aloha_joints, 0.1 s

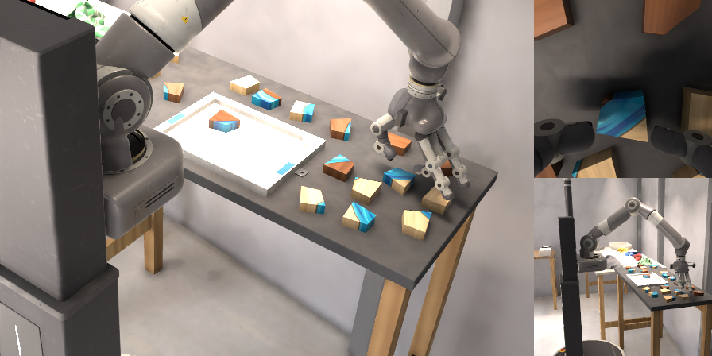R joints 20 47 -18 87 3 57 40, 583 -327 50, 0 1 -100, -17 -98 -1, 47, tips 0 -36 158, 30 124 157, 0 34 160, -30 125 157. Torso joints 771. Base. Camera -679 -729 926, 70 40 -59, 55 -83 9
[0.344, 0.817, -0.314, 1.527, 0.046, 0.996, 0.706, 0.31, 0.000, -0.036, 0.158, 0.030, 0.124, 0.157, 0.000, 0.034, 0.160, -0.030, 0.125, 0.157, 0.771, 0.000, 0.000, 0.000]

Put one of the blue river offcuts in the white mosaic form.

[0.339, 0.817, -0.316, 1.533, 0.050, 0.982, 0.713, 0.31, 0.000, -0.036, 0.158, 0.030, 0.124, 0.158, 0.000, 0.034, 0.160, -0.030, 0.125, 0.157, 0.771, 0.000, 0.000, 0.000]
